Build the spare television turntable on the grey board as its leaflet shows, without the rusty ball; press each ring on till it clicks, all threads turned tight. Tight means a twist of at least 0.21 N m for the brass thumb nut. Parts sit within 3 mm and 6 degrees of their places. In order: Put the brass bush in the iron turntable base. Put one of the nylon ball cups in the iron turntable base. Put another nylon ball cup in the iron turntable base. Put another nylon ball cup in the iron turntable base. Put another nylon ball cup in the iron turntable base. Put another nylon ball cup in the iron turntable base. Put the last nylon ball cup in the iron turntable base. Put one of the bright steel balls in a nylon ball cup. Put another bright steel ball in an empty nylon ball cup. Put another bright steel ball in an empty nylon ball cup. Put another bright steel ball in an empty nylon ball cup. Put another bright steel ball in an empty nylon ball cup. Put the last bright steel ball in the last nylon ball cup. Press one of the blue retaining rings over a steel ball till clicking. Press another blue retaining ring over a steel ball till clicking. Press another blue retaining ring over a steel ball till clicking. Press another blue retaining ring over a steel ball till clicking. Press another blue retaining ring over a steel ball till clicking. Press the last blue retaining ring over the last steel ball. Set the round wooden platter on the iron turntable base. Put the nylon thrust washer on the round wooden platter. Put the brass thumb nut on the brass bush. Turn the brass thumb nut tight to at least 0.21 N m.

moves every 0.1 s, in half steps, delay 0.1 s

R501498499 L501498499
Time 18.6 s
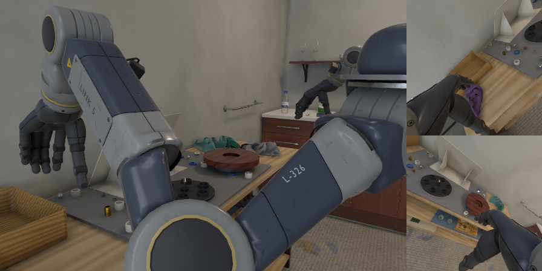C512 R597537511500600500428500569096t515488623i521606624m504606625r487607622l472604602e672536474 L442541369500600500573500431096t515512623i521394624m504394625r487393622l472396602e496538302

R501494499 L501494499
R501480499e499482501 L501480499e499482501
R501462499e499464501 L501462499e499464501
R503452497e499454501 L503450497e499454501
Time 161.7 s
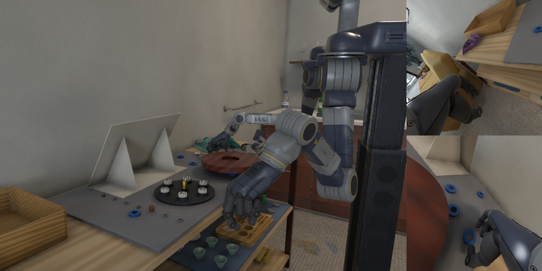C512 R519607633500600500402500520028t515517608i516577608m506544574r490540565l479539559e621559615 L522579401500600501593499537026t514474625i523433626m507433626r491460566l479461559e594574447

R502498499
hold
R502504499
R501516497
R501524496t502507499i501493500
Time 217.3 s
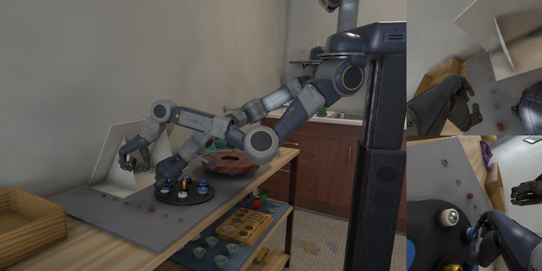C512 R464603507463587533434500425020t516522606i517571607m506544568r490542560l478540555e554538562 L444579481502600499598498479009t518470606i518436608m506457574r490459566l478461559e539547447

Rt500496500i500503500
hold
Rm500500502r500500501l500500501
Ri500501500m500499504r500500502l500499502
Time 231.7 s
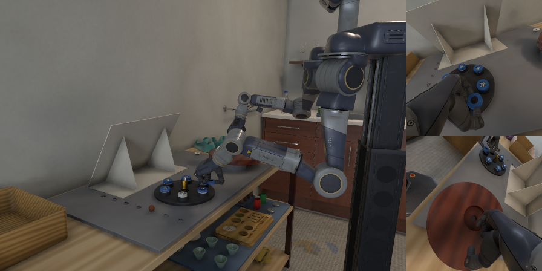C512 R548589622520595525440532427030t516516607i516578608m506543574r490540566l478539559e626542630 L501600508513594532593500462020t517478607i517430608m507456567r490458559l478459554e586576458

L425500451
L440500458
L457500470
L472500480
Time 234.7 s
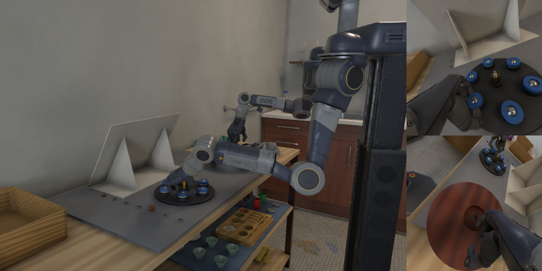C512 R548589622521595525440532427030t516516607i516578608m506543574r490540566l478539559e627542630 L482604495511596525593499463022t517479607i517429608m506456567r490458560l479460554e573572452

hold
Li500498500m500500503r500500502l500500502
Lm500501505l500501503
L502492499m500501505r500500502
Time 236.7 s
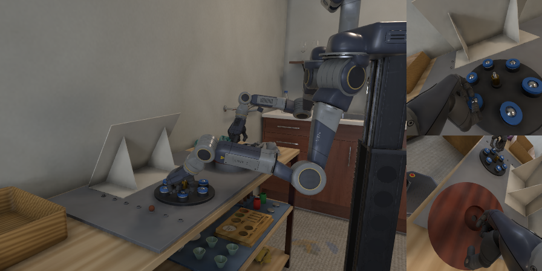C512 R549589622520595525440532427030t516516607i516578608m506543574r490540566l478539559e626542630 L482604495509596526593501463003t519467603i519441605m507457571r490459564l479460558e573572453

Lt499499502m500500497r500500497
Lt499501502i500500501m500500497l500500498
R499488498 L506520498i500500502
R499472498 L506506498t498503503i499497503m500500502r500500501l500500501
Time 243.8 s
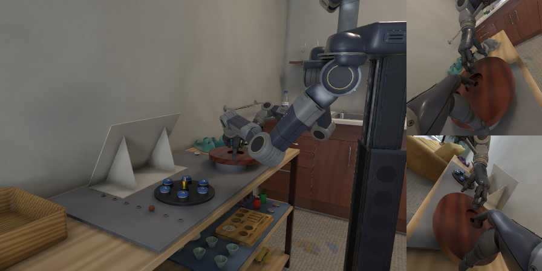C512 R558592622484598488421480442096t515488623i524606624m506606625r490540566l478539559e644563602 L537592587503598518484519403096t515512623i524395624m506394625r491459566l478461559e551559480

R504530499e482518476 L501530497
R503522497e487512485 L501522497
R501512496 L501512497501500502500
hold
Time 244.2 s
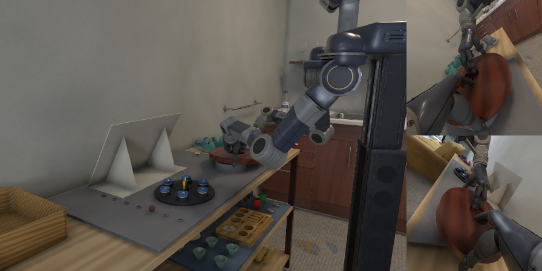C512 R559598622484598488421481443096t515486622i524606624m506606625r490540566l478539559e641567596 L537598588503598519484519403096t515513623i524394624m506394625r491459566l478461559e552560480

Rt500502501
Rt500505502i500497501m500499500 Lt500497501m500502500
Rt500504501i500487501m500490500 Lm500511500
Rt500502501i500486501m500488500 Lm500513500
Rt499500500i500496500m500488500 Lm500507500
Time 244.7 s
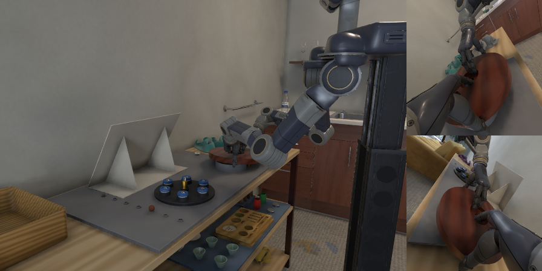C512 R558598622485598488421481442094t515488623i523597625m506598625r490540566l478539559e640568596 L537598588503598519484519403096t515512623i524394624m506399625r491459566l478461559e553561480

Rt500515503i500497501m500499500 Lt500488503i500506502m500504501r500500499
Rt501533504i500491502m500493500r500501498l501501498 Lt500472505i499514504m500511501r499500497l501499498
Rt501546502i499481502m500485499r500500497 Lt500458503i499521505m500520500
Rt501543501i499477502m500480499r500500497l501500497 Li499521504m499522499r500500497l501500497
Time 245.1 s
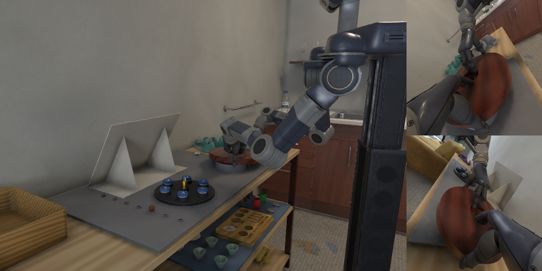C512 R559598622485598489420481443090t516494624i523599625m506598625r490540565l479539558e640568596 L537598587503598519484519403095t515507625i523395624m507399625r490459564l479461558e553561480

Rt501542499i499475501m499479498r500500497l500500498 Li499522504r500500497l501500498
Rr500500497l500500498 L502500499500500500500m499523499r500500497l500500498
Ri499476501r500500497l500500498 Lr500500497l500500498
Rr500500497l500501498
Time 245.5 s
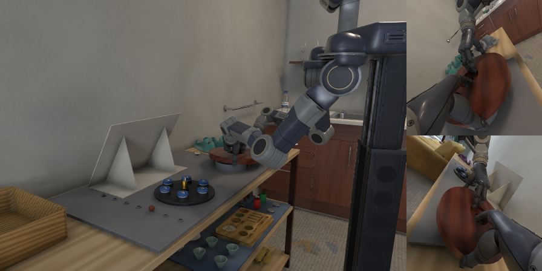C512 R559598622485598489420481443089t516493624i523597625m506597625r491540560l479540555e640568596 L537598587503598519484519403092t515504625i523396625m506399625r490460561l479460555e553561480

Lt500464501r500499497l500499498
R501494497t500543499r500501498l500501498 L502496499
R501484497e489504497 L502484499i500521504r500499498l500499498
R499468498e480506496 L499468498
R498448492i500478501m500481499r499501498l500501498e477506499 L498450492r500499498l500499498
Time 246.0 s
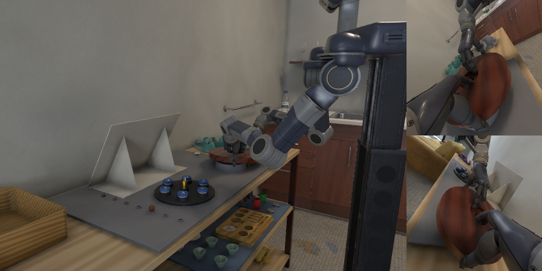C512 R558595622485598489420481442089t516493624i523597625m506597625r491541558l478541552e638568596 L537595588503598518484519403092t516505625i523396625m506400625r490459557l478459552e552560480

R494440481e483502506 L494440481
R481442462501498502500e485500507 L483444459
R466454442501496502500r500502499e484502503 L469456438502498499500
R453476427499494503500e481506494 L458476423500496500500e498508450
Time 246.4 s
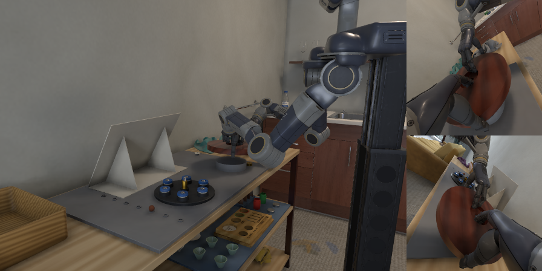C512 R555585617485598489421482442089t516494624i523597625m507597626r490542556l478542551e636569596 L534585582503598519484519403092t516505625i523396625m506400625r490458556l478458551e550559478

R448490418e479510488 L454492416500496500500e506510448
R449496416498496501500e479510486 L453498414500496500500t498464501r499499500e513514449
R449496416499494503500e476508491 L455498414500496500500e514512453
R449496416499494503500e476504497 L455496414500496500500e515510455
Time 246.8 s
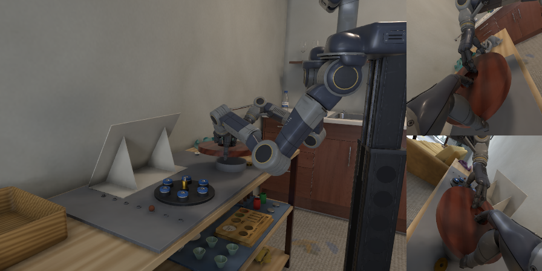C512 R543584599486598488422482440089t516494624i524597625m507597626r490543555l478542551e631571594 L523584564502598519488519402092t516505625i523396625m506400626r490457556l478458551e552562466

R449496416499494503500e474502504 L453498414500496500500e514508460
R447496416499494503500e471500509 L453498414502496499500e511504463
R447496416499494503500e467496515 L453498412
R449496416e462494519 L453496414501496502500
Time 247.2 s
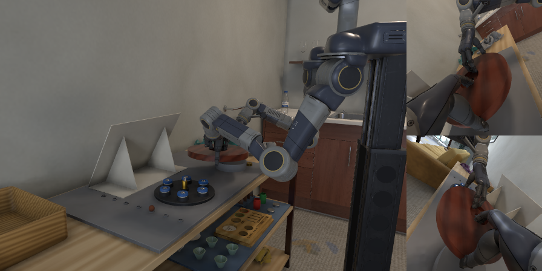C512 R530584579487598487425482436089t516494624i523597625m507597626r490543555l478542551e623571596 L512584543502598519492519402092t515505625i523397625m506400626r490457556l478458551e555564455

R449496416501496504500e455492523 L453498414
R448494418499494504500 L455496414500496500500
R448494418499494503500 L453496414500496500500
R448496418499494503500 L453498414500496500500
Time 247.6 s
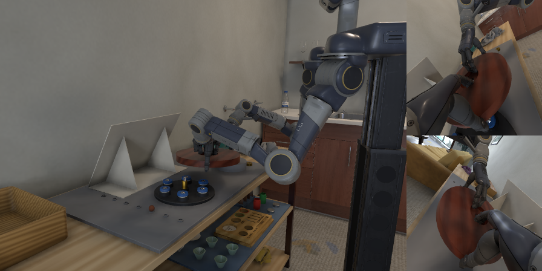C512 R518584561487598487427482434089t516494624i523597625m507597626r490543555l478542551e611568601 L501584524501598519496519402092t515505625i523397625m506400626r490457556l478458551e556563449

R448496418499494504500 L453498414500496500500
R448494418499494504500 L454496416501496502500
R448494418 L454496416501496502500
R449496422499496503500e424472493 L457498419500496500500
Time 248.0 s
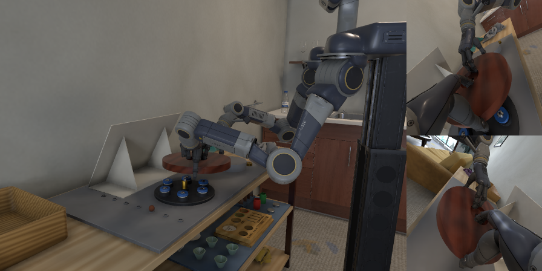C512 R508584545488598487429482432089t516494624i523597625m506597626r490543555l478542551e599565602 L491584508500598519498519402092t515505625i523397625m507400626r490457556l478458551e555561445

R454500431499494503500e434472490 L461502426
R464508449e453482486 L472510446501498502500
R479518467t499542499i500477501m499480498e476494485 L483518466501498502500
R491522486e495502491 L495524485
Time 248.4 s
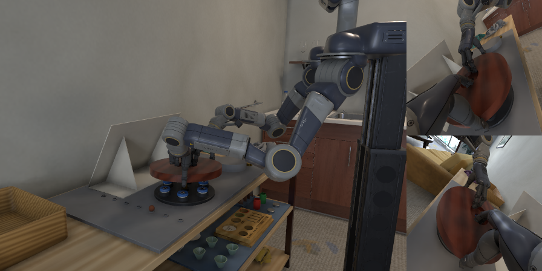C512 R498587531488598487431482430089t516494624i523597625m506597626r490543555l478542551e584560598 L483587493500598520501519402092t515505625i523397625m506400626r490457556l478458551e552558441

R500524500 L502524499
R503522503 L503524503
R501516504497498505500 L503518503t498464501
R503508501 L504510501
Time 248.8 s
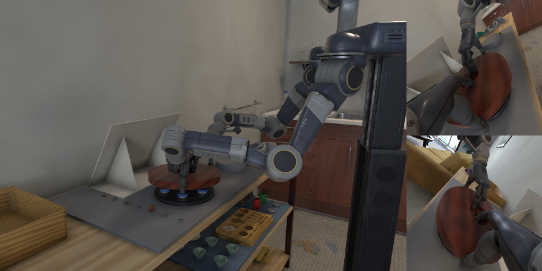C512 R498592530488598487431482430089t516493624i523597625m506597626r490543555l478542551e585561597 L483592492500598519501519402092t515505625i523397625m506400626r490457556l478458551e553558441

R503500501499498503500 L504502501
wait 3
Rt498542499
hold
L505496503
R505494503 L506496504
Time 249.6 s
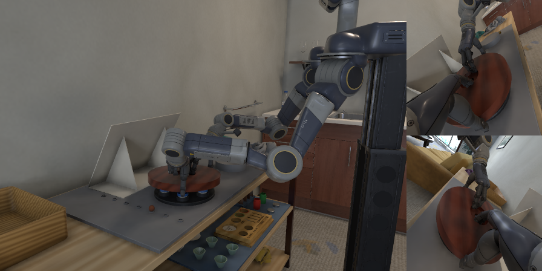C512 R498593530487598486431481430089t516493624i523597625m506597626r490543555l478542551e586561597 L483593492500598519501519402092t515505625i523397625m506400626r490457556l478458551e554559442

hold
R504494501499498503500
R502494499
L502498499
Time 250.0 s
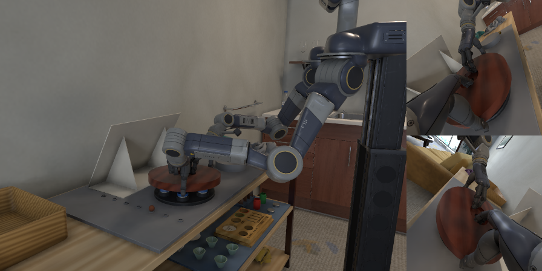C512 R498593531487598486431481430089t515493624i523597625m506596626r490543555l478542551e586561597 L483593493500598519501519402092t515505625i523397625m506400626r490457556l478458551e554559442

R503494497504498501500 L504506499506502500500
R503496497509498501500 L504512499510502499500
R503500497506498500500 L504514499
R504506499 L504512501503502501500t497465501i501521504
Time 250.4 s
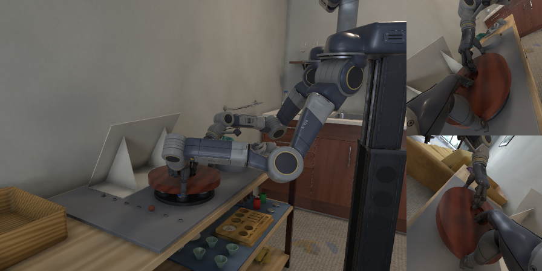C512 R498593530488599491431485429089t515493624i523597625m506596626r490543555l478542551e585561597 L483595493501597524501524403092t515505625i523397625m506400626r490457556l478458551e554559442

R504508499499498503500 L504510501
R504506501 L503506501
L503502501
hold
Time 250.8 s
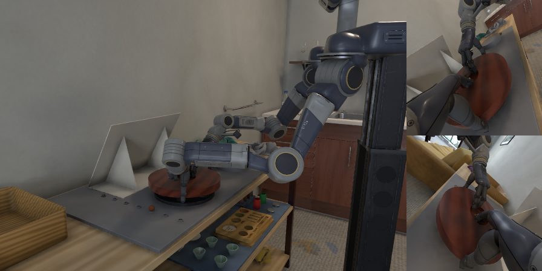C512 R498596530488599491431485429089t515493624i523597625m506596626r490543555l478542551e585561596 L483598493501597525501525403092t515506625i523397625m506401626r490457556l478458551e555560442

hold
R502498499500500500500t499538501i500479502m500482499 L504500501t497468502i501518504m499520500
Rt499517502i500491501m500492500 Lt499486502i501508502m500509500
Rt500499500i500501500m500501500 L504498501t500501500i500501500m500499500
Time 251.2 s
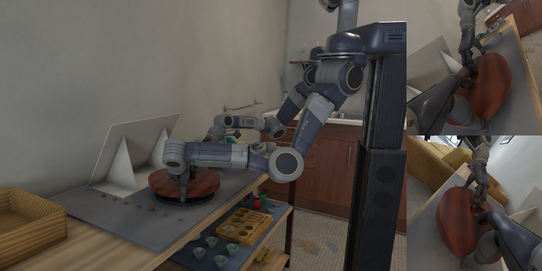C512 R498596530489599492431486429089t515493624i523597626m506596626r490543555l478542551e585561596 L483598493500597525501525403093t515506625i523396625m506401626r490457556l478458551e555560442

Rt500499500i500502500m500502500 Lt500501500i500499500m500498500
Rt500498500i500503500m500503500 Lt500501500i500498500m500497500
Rt500498500i500503500m500504500 L503500501498500501500t500499500m500496500
Ri500504500m500505500r500499502l500499501 Lt500499500
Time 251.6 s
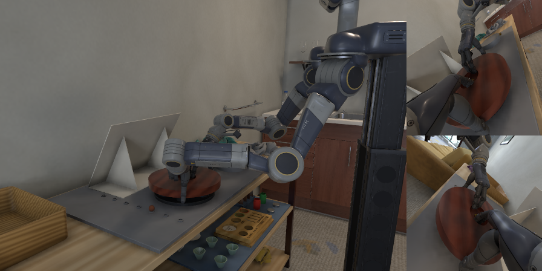C512 R498596530488599491431485429096t515488623i523600625m507599626r490543555l478542551e585561596 L483598493501597525501525403096t515511624i523394624m506398626r490457556l478458551e555560442

Rr500498506l501498505 L503498501
Rr500499504l500498504 Lt500501500
Rt500501500r500497504l500500504
Rr500498504l500499504
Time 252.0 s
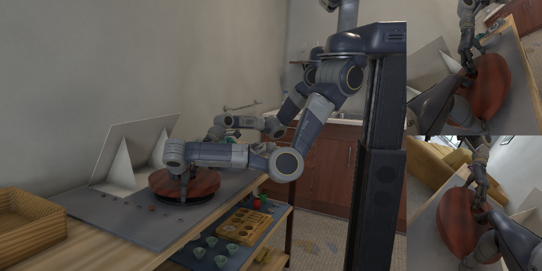C512 R498596530488599491431485429096t515488623i523604625m507604626r490542560l478540555e585561596 L483598493501597524501524403096t515511623i523394624m506395626r490457556l478458551e555560443

Rl501499504
Rr500500502 Lt500499500
R503498501r500500502
R503496501l500500501 L503496501
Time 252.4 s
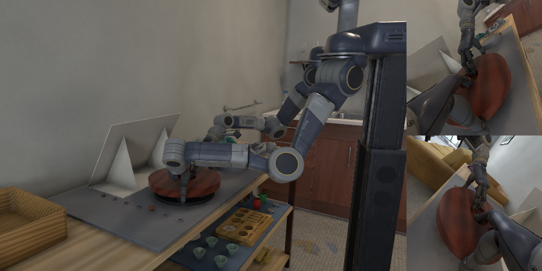C512 R498596530488599491431485429096t515489623i523604625m507604626r490539565l479539559e585561596 L483598493500597524501524403096t515510623i523394624m506395626r490457556l478458551e555560442

R503478501t500501501r500501501 L503480501t500501500m500499500r500501502l500501501
R503454501t500503501i500498500r500501501 L502456499t500499501i500502501m500501500r501503503l500501504e490488489
R502452531500506500500m500498499 L489430493497488499500t500501500i501501500m500500499r500502506l500501503
R498466572501516497500t500504501i501498500m500500499 L474416483493472498500t500499500i501502500m500501499r500501505l501501505
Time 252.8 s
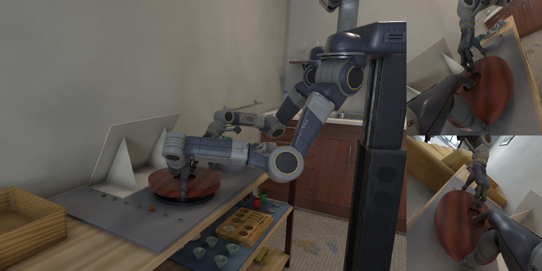C512 R498589533488599492430485430096t515491624i523601625m507603625r490540566l478539560e584560598 L482589492500597523505523403096t515510624i523395625m506396626r490460560l478459554e554558440

R496482598501524497500i501498500e526500529 L460430475489456499500r500501503l501501504
R497492606501526497500t500509502i500495501m500497501r500500499l500500499 L450456470487446498500t500498501i500499500m500502500r500500502l501501504
R497498606503526495500t500504500i500496500m500494500r499500500l501500500 L447480467486442496500m500501500r500500502
R496500604503526495500t500503499i500496500r499500500 L445492465485440494500m500502500r500499503l500500502
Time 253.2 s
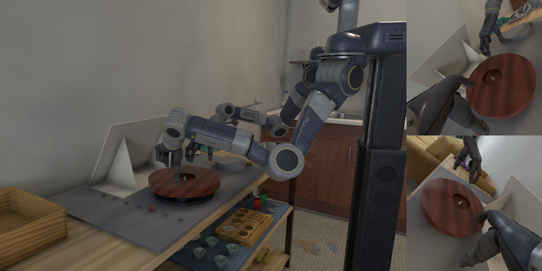C512 R497586552488599494419487442087t515497625i524598626m507601625r490540566l478539559e589560602 L473579486496599515536515408096t515509624i524399626m506397625r490460563l479461558e553557438

R496500604503526497500t500501499i500497500m500495500r500500501 L445496467487444494500t500499500i500501500r500500502
R496500604501524497500t500504500i500497500m500496500r501500500e518494522 L448498471490448495500t500498500i501500500m500502500
R496498604501524496500t500516501i499491500m500490500r500500498l500500498 L456500474490454495500i500499499
R495498607501526496500t500505500i500497500m500496500r499500500l500501500 L463502476492460494500i500501500
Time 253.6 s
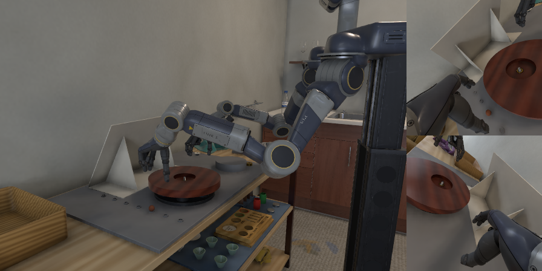C512 R496587575491600497409490459078t515501625i524593626m506594625r490540566l479539560e595560606 L461579479497600504571505430094t515507624i524398625m506399625r490460566l478461560e550555438

R495498607501526497500t500501500m500498500r500500501l500500501 L471502482494468496500
R496498604503526497500t500508499i500495500m500494500r500500499l500500499 L481504485494478496500
R496498604503526495500t500501499i500496499m500496500r501500500l500499500e499482523 L489502491497488499500
R496498604501526496500t500499500i500500499m500499500l501500500e498478526 L497500499500494500500
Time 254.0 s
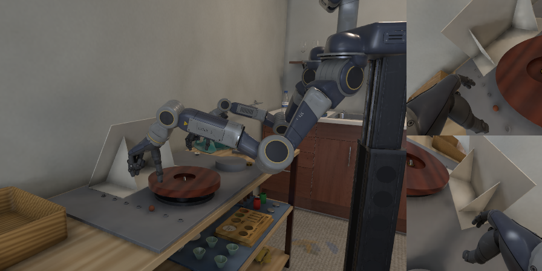C512 R494586599494600500403494477061t515511625i523587626m506587625r490540565l479539559e597559610 L455579475501600500584499446093t515507624i524399626m506399625r490460566l478461560e547552440

R496498604499526496500t500509499i500495500m500493499r500500499l501500500
R496498604501526497500t500502500i500498500m500499500r499500501l500500501
R496500604501524497500t500511499i500492500m500495500r499500499l500500499 L504500499
R496504604501524496500t500499500i500496500r500500501l500500501
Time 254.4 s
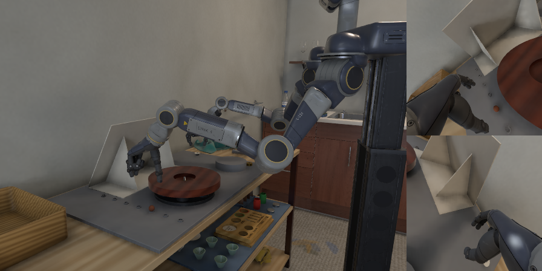C512 R493586622497600500400497497054t515515624i523583625m506583625r490540566l479539559e596554615 L454579475500600500585500447093t515507624i524399626m506399625r490460566l478461560e546552440

R495514601501524496500t500505500r501500500l500501500
R495524594499524498500t500498500r500500501l500500501e480472515
R498538577500520500500t500501500i500499500
R499548555502514499500t500506500i500496500m500496500r500500499l500500499
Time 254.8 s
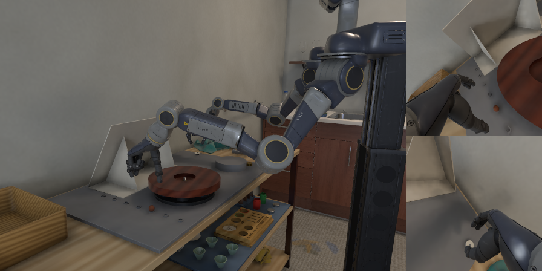C512 R492592646499600499401500516047t515517624i523579625m506580625r490540566l479539560e592548619 L455579475500600500585500447093t515507624i524399626m506399625r490460566l478461560e547552440

R501550529502508499500t500499500i501500500m500500501r500501500l501500500
R502542512i500499500m500499500r500500501
R501528502r500500501
R502510499m500499500
